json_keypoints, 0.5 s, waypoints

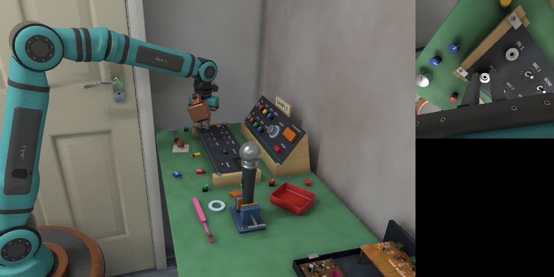R 631 444 56, 0 0 -100, 97 -25 0, 18. Camera 730 -729 571, -7 90 -44, 100 7 -1
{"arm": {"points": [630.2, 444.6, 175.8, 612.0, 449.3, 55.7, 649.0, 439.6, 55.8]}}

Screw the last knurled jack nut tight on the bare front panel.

{"arm": {"points": [630.6, 444.9, 176.2, 605.8, 454.0, 56.2, 655.6, 435.1, 56.2]}}
